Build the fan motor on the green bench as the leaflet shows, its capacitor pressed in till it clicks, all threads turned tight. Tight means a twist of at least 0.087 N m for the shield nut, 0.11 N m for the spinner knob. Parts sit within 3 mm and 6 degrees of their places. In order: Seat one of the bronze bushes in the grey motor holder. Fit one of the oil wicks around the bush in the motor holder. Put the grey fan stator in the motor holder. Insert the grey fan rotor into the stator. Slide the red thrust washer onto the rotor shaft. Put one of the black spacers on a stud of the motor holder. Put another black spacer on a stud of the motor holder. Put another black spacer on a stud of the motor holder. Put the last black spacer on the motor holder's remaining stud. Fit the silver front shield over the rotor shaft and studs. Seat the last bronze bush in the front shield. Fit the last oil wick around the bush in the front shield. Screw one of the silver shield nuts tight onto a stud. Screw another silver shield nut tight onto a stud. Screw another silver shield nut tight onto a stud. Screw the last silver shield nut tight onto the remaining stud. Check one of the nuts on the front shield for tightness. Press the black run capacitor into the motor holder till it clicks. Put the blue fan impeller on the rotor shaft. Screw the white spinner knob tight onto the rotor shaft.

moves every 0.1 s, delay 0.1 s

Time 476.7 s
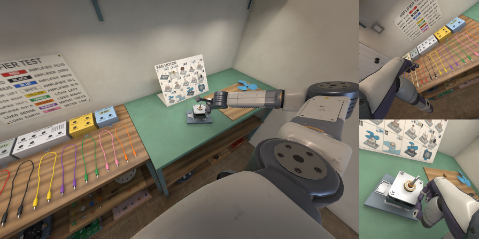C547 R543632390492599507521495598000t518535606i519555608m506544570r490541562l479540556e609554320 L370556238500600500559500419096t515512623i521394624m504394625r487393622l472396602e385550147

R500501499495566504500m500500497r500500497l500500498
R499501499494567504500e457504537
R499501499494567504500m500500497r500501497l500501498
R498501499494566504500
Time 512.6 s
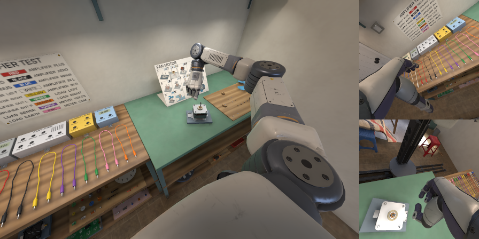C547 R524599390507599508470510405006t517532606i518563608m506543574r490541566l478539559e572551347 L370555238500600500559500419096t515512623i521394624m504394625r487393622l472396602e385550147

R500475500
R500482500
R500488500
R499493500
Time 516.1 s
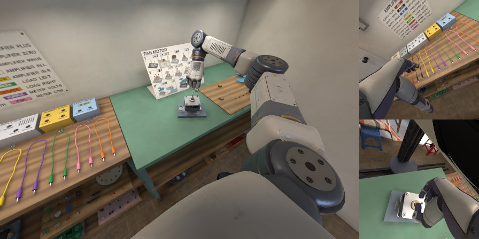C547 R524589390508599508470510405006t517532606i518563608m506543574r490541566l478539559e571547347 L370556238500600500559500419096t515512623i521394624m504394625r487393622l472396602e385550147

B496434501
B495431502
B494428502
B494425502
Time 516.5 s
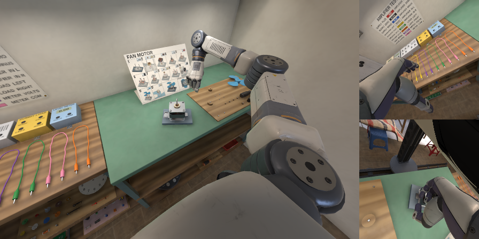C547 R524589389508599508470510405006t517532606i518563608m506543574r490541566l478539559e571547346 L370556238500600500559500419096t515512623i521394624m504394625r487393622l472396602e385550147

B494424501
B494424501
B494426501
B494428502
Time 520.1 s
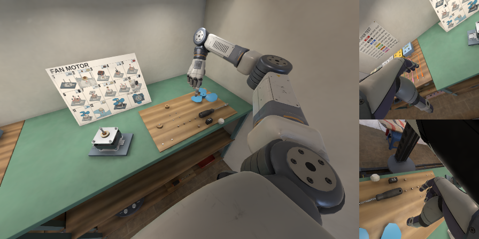C547 R525587388504600508466509406051t515501625i515592625m506543574r490541566l478539559e573547346 L370556238500600500559500419096t515512623i521394624m504394625r487393622l472396602e385550147

R522503469506520518500t500512500i500489500
R524511464508523520500t500505500i500496500
R523516463509523520500t501516498i501485498m500500498r500500498l501500499
R523521462511523520500t500502500i500498500m500500501r500499500l501500501
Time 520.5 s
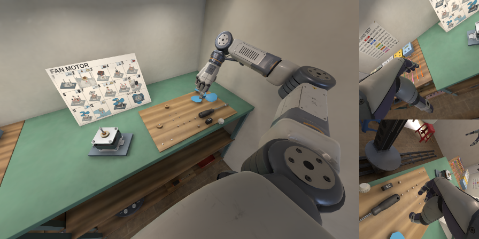C547 R532588377485597519442507419033t515513625i515580625m506543574r490541566l478539559e596550332 L370556238500600500559500419096t515512623i521394624m504394625r487393622l472396602e385550147

R521526463512522518500t500511498i501487498m500500499r500500499l501500499
R519536466512521516500t499495501i499506501m500500501r500500501l500500501e546505423 Le500499500
R515543472511518513500
R510541483509513510500
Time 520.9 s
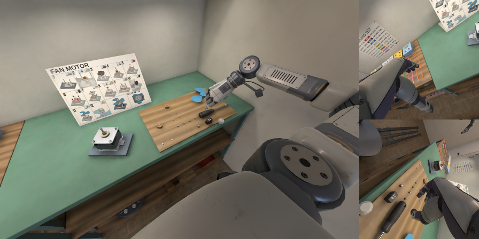C547 R539599365473588539421503439023t515520624i516573625m506543573r490540565l479539559e618552304 L370556238500600500559500419096t515512623i521394624m504394625r487393622l472396602e385550147

R505534491506508506500t500497500
R502525497503505503500
R501517499502503502500
R501510500
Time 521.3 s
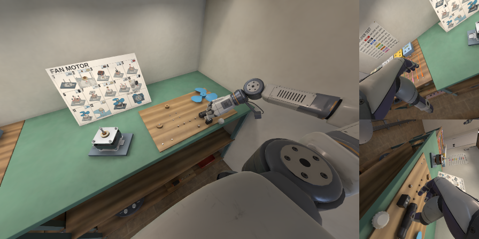C547 R541610361471583548414501448030t515515625i515578625m506543574r490540566l479539560e623553292 L370556238500600500559500419096t515512623i521394624m504394625r487393622l472396602e385550147

R500505499
R500502500
hold
hold
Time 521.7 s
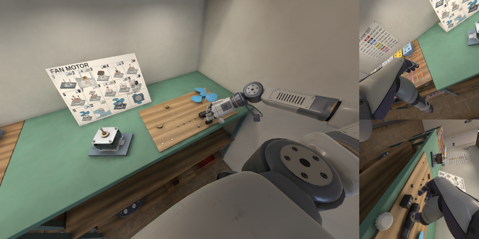C547 R541612361471582549414500449031t515515624i515578625m506543574r490540566l479539560e624553291 L370556238500600500559500419096t515512623i521394624m504394625r487393622l472396602e385550147

hold
R500504499
R500508499500498500500
R500513499
R500513500
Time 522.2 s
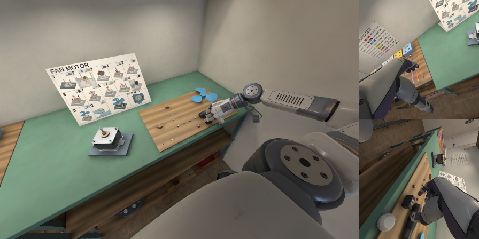C547 R541614361470582549415500448031t515515624i515578625m506543574r490540566l479539560e624553292 L370556238500600500559500419096t515512623i521394624m504394625r487393622l472396602e385550147

R500513500
R499509500
R499506500
R500503500
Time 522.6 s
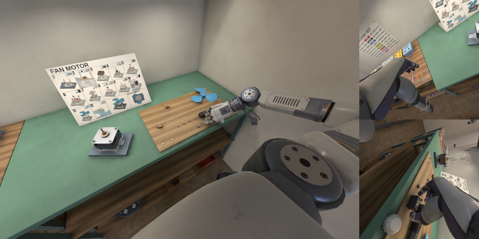C547 R541619361470582549415500447031t515515624i515578625m506543574r490540566l479539560e623553293 L370556238500600500559500419096t515512623i521394624m504394625r487393622l472396602e385550147

hold
hold
R500500500
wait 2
Rt500506500i500495500
hold
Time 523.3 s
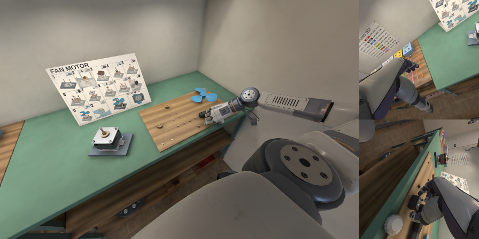C547 R541619361470582549415500447030t515515624i515578625m506543574r490540566l479539560e623554293 L370556238500600500559500419096t515512623i521394624m504394625r487393622l472396602e385550147

Rt500506500i500495500
Rt500505500i500495500
Rt500504500i500495500
Rt500504500i500495500
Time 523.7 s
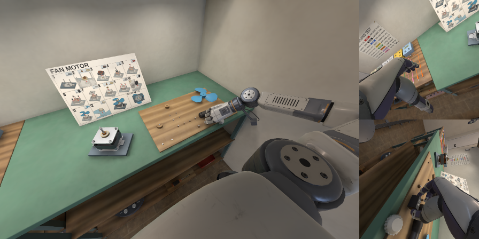C547 R541619361470582549415500447021t515522625i515572626m506543574r490540566l479539560e623553293 L370556238500600500559500419096t515512623i521394624m504394625r487393622l472396602e385550147

Rt500503499i500496499
Rt501511497i501489497m500500498r500500498l500500498
Rt501519495i502481495m500500497r500500497
Rt502522494i503479494m500500497l501500497
Rm500500497r500500497l501501497
Rt502522494m500500497r500500497
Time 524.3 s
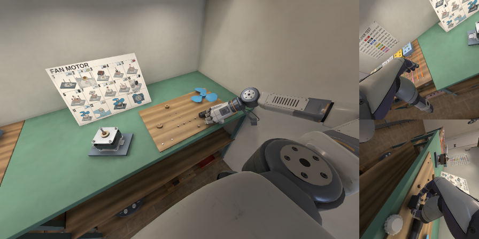C547 R541619361470582549415500447017t515524624i515569625m506543571r490540563l479539557e623554293 L370556238500600500559500419096t515512623i521394624m504394625r487393622l472396602e385550147

Rm500500497l500500498
Rm500500497r500500497l500500498
hold
Ri502479494m500500497r500501497l500501498
R500499500
R500497500
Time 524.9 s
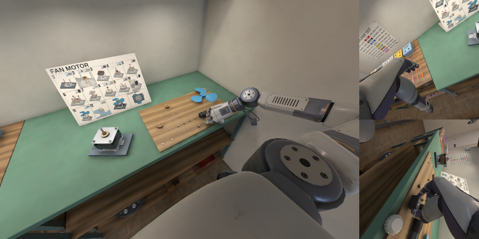C547 R541619361470582549415500447017t515524624i515569625m506543566r490540559l479540554e623554293 L370556238500600500559500419096t515512623i521394624m504394625r487393622l472396602e385550147

R500494500m500501498r499501498l500501498
R500491500499500499500
R500485500496500497500
R499477501492500495500
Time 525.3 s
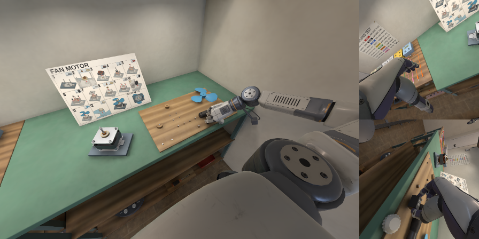C547 R541617361470582548415500447018t515524624i514569625m506544564r490542557l478541551e623553293 L370556238500600500559500419096t515512623i521394624m504394625r487393622l472396602e385550147

R498466502486500492500m500501499r500502499
R498455503481500489500
R497448504479500487500
R497445504478500486500
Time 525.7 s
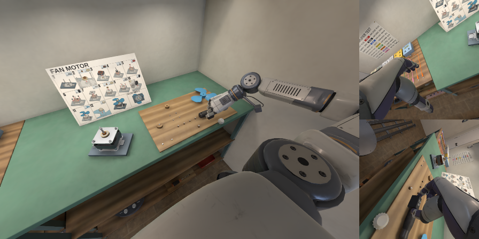C547 R541606361478591535415500447018t515524624i514569625m506545563r490543556l478542551e621551298 L370556238500600500559500419096t515512623i521394624m504394625r487393622l472396602e385550147

R497451503479500487500
R498460503483500489500
R499472502487500492500
R499480501491500494500
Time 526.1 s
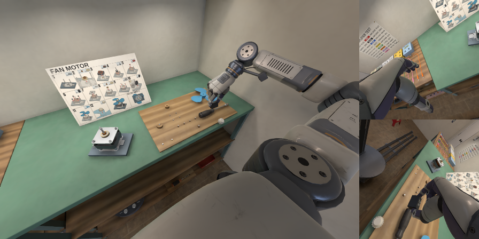C547 R540588361494599510415500447018t515524624i514569625m506545562r490543556l478542551e614551312 L370556238500600500559500419096t515512623i521394624m504394625r487393622l472396602e385550147

R500488501494500496500
R499492501
hold
hold
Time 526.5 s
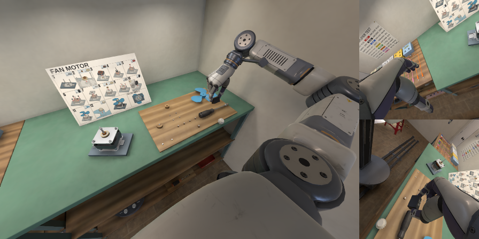C547 R540582362500600501415500448018t515524624i514569625m506545562r490543556l478542551e610551317 L370556238500600500559500419096t515512623i521394624m504394625r487393622l472396602e385550147

hold
B500501500
B501508497
Rt501521494 B502522493
R499499499 B503538488
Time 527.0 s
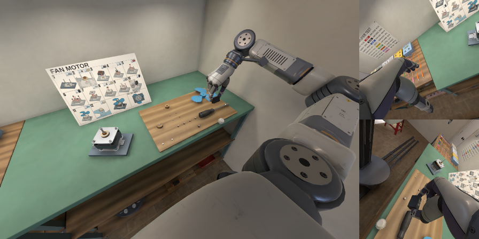C547 R540582361499600501415500447018t515524624i514569625m506545562r490543556l478542551e610551317 L370555238500600500559500419096t515512623i521394624m504394625r487393622l472396602e384550147

R497498497500500499500 B504551484
B505559481
R498499499 B504560480
B502555482
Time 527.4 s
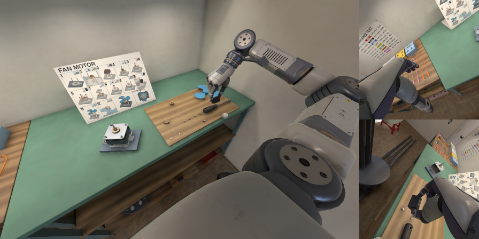C547 R540582361500600501415500447018t515524624i514569625m506545562r490543556l478542551e610551318 L370556238500600500559500419096t515512623i521394624m504394625r487393622l472396602e385550147

B501546485
B501533489
B501517494
hold
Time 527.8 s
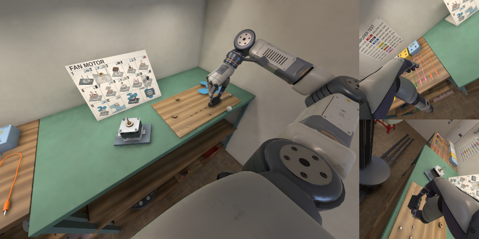C547 R541581362500600501415501447018t515524624i514569625m506545562r490543556l478542551e611551318 L370556238500600500559500419096t515512623i521394624m504394625r487393622l472396602e386550148

hold
hold
hold
hold
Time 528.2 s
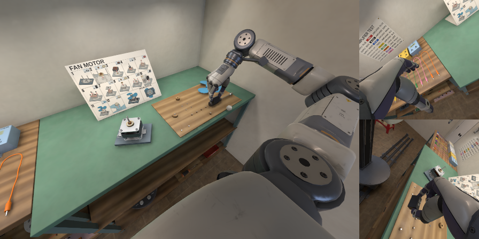C547 R540582361500600500415500447018t515524624i514569625m506545562r490543556l478542551e610551317 L370555238500600500559500419096t515512623i521394624m504394625r487393622l472396602e384550146

hold
hold
hold
hold
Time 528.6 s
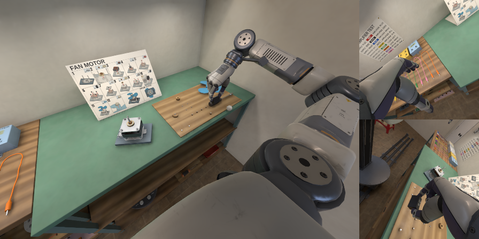C547 R540581361500600500415500447018t515524624i514569625m506545562r490543556l478542551e610551318 L370556238500600500559500419096t515512623i521394624m504394625r487393622l472396602e385550147

hold
R499498500
R499495500500501500500
R497492499501502500500
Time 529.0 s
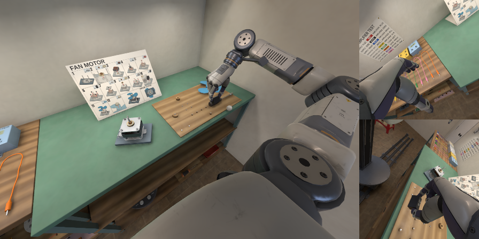C547 R540581361500600500415500447018t515524624i514569625m506545562r490543556l478542551e610551318 L370556238500600500559500419096t515512623i521394624m504394625r487393622l472396602e385550147

R493490498501504501500
R483488496502509501500
R473488495503514502500
R458489492506521502500
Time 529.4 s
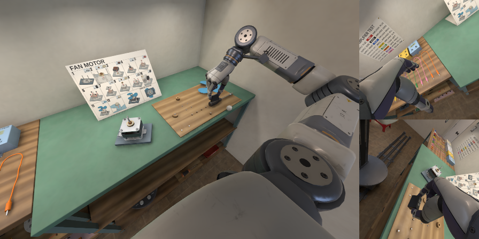C547 R538578361499600502412500452018t515524624i514569625m506545562r490543556l478542551e610551318 L370556238500600500559500419096t515512623i521394624m504394625r487393622l472396602e385550147

R447492489508526503500
R440494487509529502500
R439497487509530502500
R437499487509530501500
